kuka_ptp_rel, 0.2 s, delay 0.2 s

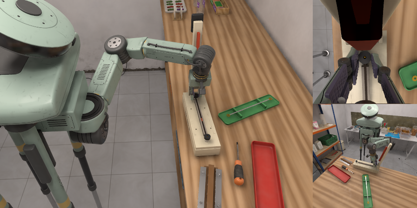R joints -80 106 79 107 -94 -103 -117, 646 257 96, 0 28 -96, 100 -1 0, 23. Torso joints 602. Base. Camera 443 -657 889, 2 73 -68, 100 -4 -1

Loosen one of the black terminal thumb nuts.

PTP_REL {A1 1.82, A2 0.17, A3 0.98, A4 -3.06, A5 -1.75, A6 -2.05, A7 -10.19}
GRIP(13.0)
